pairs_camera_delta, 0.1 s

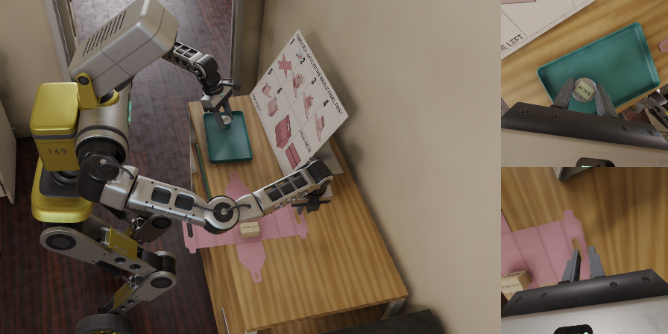R 157 125 1596, -10 51 86, 98 -10 17, 17. L -83 -154 1809, 27 75 60, -48 65 -59, 40. Base. Camera 1316, 6 -65 -76

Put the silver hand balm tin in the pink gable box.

R: position x=-1 y=+7 z=+6 rotation rx=-5.3 ry=+0.8 rz=-1.1 | L: position x=+5 y=-10 z=-33 rotation rx=-0.2 ry=+2.2 rz=+2.5 grip=-12 | base forward=+0 left=+0 turn_left=+0.0
